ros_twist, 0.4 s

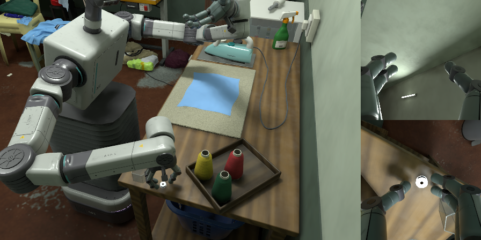R 542 -367 24, 0 0 -100, -86 -51 0, 33, tips 0 -26 146, 12 24 147, -12 24 146. L 581 -114 519, -35 -90 27, 66 -3 75, 79, tips 0 49 145, 12 -48 147, -12 -47 147. Camera 770 -865 800, -23 70 -67, 95 31 0

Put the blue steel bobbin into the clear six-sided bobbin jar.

right_twist: {linear: {x: -0.001, y: 0.000, z: -0.019}, angular: {x: 0.00, y: 0.00, z: 0.00}}
right_gripper: {position: 0.033}
right_thumb: {thumb_x: 0.000, thumb_y: 0.000, thumb_z: 0.000}
right_index: {index_x: 0.000, index_y: 0.000, index_z: 0.000}
right_middle: {middle_x: 0.000, middle_y: 0.000, middle_z: 0.000}
left_twist: {linear: {x: -0.001, y: 0.000, z: 0.000}, angular: {x: 0.00, y: 0.00, z: 0.00}}
left_gripper: {position: 0.080}
left_thumb: {thumb_x: 0.000, thumb_y: 0.000, thumb_z: 0.000}
left_index: {index_x: 0.000, index_y: 0.000, index_z: 0.000}
left_middle: {middle_x: 0.000, middle_y: 0.000, middle_z: 0.000}
